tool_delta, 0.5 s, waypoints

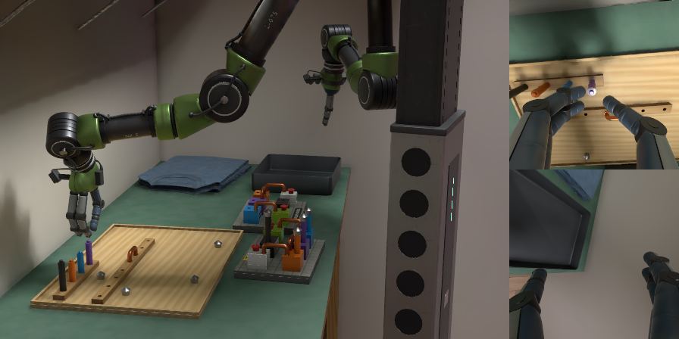R 200 386 2351, -21 67 71, -18 -74 64, 126, tips 0 -75 146, 12 74 147, -12 74 147. L -374 554 1639, 0 100 0, 33 0 95, 24, tips 0 21 146, 12 -20 147, -12 -20 147. Base. Camera 1481, 0 25 97, 100 0 0

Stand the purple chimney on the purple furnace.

R500500500t500500500i500500500m500500500 L500499540500500500499t500500500i500500500m500500500 B501500500
